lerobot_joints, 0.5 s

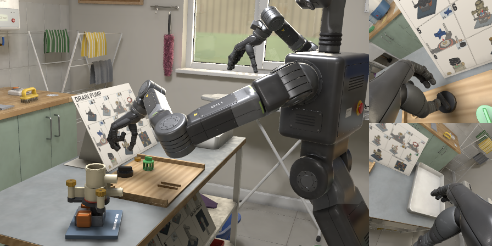R joints 97 51 -59 125 -102 106 -113, 393 -191 369, 0 0 -100, 100 0 0, 96, tips 15 -12 123, 21 106 124, 4 106 125, -13 107 122, -28 104 102. L joints 54 38 -50 90 29 -90 65, 572 278 108, -2 -3 -100, -86 -51 3, 30, tips 15 -24 124, 23 -69 125, 6 -70 125, -10 -40 66, -22 -39 59. Torso joints 366. Base. Camera -451 1282 539, 59 -77 -23, -79 -61 4
{"right_j1.pos": 96.7, "right_j2.pos": 50.9, "right_j3.pos": -58.8, "right_j4.pos": 124.6, "right_j5.pos": -102.0, "right_j6.pos": 105.9, "right_j7.pos": -113.2, "right_grip.pos": 100, "right_thumb_x.pos": 14.9, "right_thumb_y.pos": -12.0, "right_thumb_z.pos": 123.1, "right_index_x.pos": 21.1, "right_index_y.pos": 105.6, "right_index_z.pos": 124.2, "right_middle_x.pos": 3.9, "right_middle_y.pos": 106.3, "right_middle_z.pos": 125.3, "right_ring_x.pos": -12.5, "right_ring_y.pos": 106.7, "right_ring_z.pos": 121.6, "right_little_x.pos": -28.1, "right_little_y.pos": 104.4, "right_little_z.pos": 102.2, "left_j1.pos": 54.3, "left_j2.pos": 38.2, "left_j3.pos": -49.8, "left_j4.pos": 90.2, "left_j5.pos": 29.4, "left_j6.pos": -89.5, "left_j7.pos": 65.0, "left_grip.pos": 31, "left_thumb_x.pos": 15.4, "left_thumb_y.pos": -24.4, "left_thumb_z.pos": 124.4, "left_index_x.pos": 23.5, "left_index_y.pos": -68.8, "left_index_z.pos": 125.1, "left_middle_x.pos": 6.5, "left_middle_y.pos": -69.8, "left_middle_z.pos": 125.4, "left_ring_x.pos": -10.2, "left_ring_y.pos": -40.4, "left_ring_z.pos": 65.7, "left_little_x.pos": -21.7, "left_little_y.pos": -39.0, "left_little_z.pos": 59.3, "t1.pos": 366.3, "forward.pos": 0.0, "left.pos": 0.0, "turn_left.pos": 0.0}

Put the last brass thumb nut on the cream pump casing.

{"right_j1.pos": 96.6, "right_j2.pos": 51.0, "right_j3.pos": -58.7, "right_j4.pos": 124.8, "right_j5.pos": -102.0, "right_j6.pos": 105.8, "right_j7.pos": -113.1, "right_grip.pos": 100, "right_thumb_x.pos": 14.9, "right_thumb_y.pos": -12.0, "right_thumb_z.pos": 123.1, "right_index_x.pos": 21.1, "right_index_y.pos": 105.6, "right_index_z.pos": 124.3, "right_middle_x.pos": 3.9, "right_middle_y.pos": 106.3, "right_middle_z.pos": 125.3, "right_ring_x.pos": -12.6, "right_ring_y.pos": 106.7, "right_ring_z.pos": 121.6, "right_little_x.pos": -28.1, "right_little_y.pos": 104.3, "right_little_z.pos": 102.2, "left_j1.pos": 59.7, "left_j2.pos": 18.9, "left_j3.pos": -55.9, "left_j4.pos": 72.0, "left_j5.pos": 19.2, "left_j6.pos": -92.6, "left_j7.pos": 76.2, "left_grip.pos": 31, "left_thumb_x.pos": 15.3, "left_thumb_y.pos": -24.5, "left_thumb_z.pos": 124.4, "left_index_x.pos": 23.5, "left_index_y.pos": -68.8, "left_index_z.pos": 125.1, "left_middle_x.pos": 6.3, "left_middle_y.pos": -70.5, "left_middle_z.pos": 124.6, "left_ring_x.pos": -10.3, "left_ring_y.pos": -40.4, "left_ring_z.pos": 65.6, "left_little_x.pos": -21.3, "left_little_y.pos": -39.5, "left_little_z.pos": 59.0, "t1.pos": 367.0, "forward.pos": 0.0, "left.pos": -0.1, "turn_left.pos": 0.0}
